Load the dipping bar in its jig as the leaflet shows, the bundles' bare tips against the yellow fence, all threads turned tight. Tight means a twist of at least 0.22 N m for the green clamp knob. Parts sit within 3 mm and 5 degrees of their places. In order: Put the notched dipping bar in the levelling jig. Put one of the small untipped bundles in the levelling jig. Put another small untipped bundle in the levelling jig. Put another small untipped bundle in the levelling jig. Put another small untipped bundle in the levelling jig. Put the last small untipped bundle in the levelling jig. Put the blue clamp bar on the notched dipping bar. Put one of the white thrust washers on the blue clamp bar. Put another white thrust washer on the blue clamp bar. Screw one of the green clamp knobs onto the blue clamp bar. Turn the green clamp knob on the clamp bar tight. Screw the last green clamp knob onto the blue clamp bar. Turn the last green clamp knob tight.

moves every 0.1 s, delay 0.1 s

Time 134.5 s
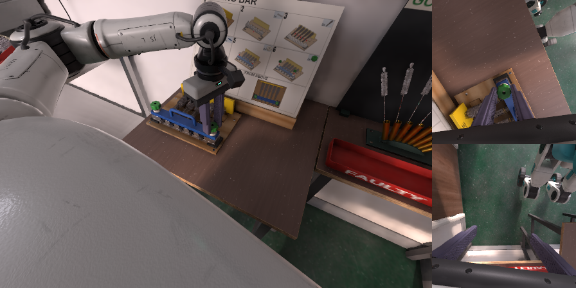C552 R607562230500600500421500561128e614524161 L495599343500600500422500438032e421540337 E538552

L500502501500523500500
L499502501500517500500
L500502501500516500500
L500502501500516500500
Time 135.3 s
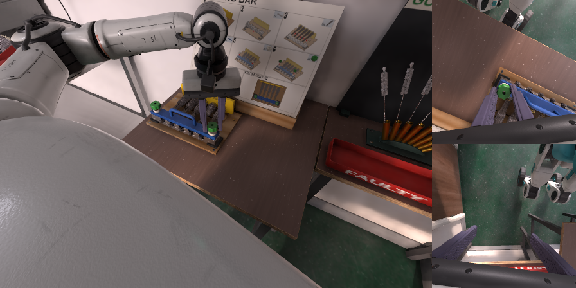C552 R607562230500600500421500561128e614524161 L495599343500600500400500492032e421541337 E538552

L500502500500517500500e499497500
L500502501500516500500
L500502501500518500500
L500502500500530500500
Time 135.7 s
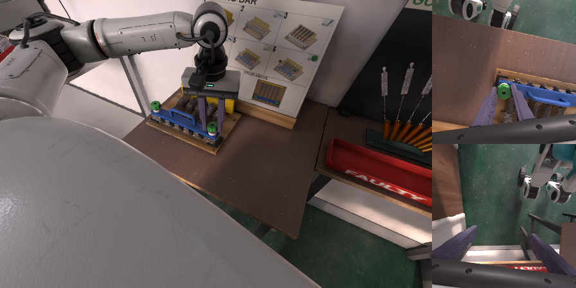C552 R607562230500600500421500561128e614524161 L495599343500600500402500517032e421540337 E538552

L500502500500542500500
L500502500500547500500
L500502500500546500500
L500502500500535500500
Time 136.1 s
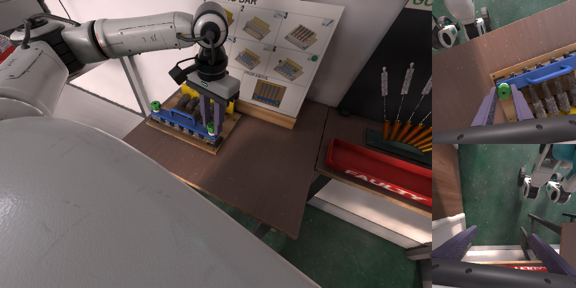C552 R607562230500600500421500561128e614524161 L495599342500600500429500571032e421540337 E538552

L500502500500523500500
L500502500500518500500
L500502500500517500500
L500502500500516500500
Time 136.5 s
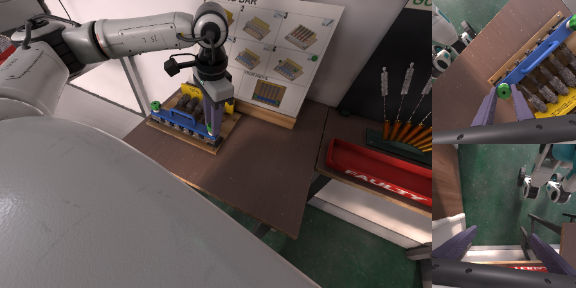C552 R607562230500600500421500561128e614524161 L496599342500600500459500591032e421540337 E538552

L500502500500515500510
L500502500500510500500
L500502500500500500500
L500502500500478500500e499497500
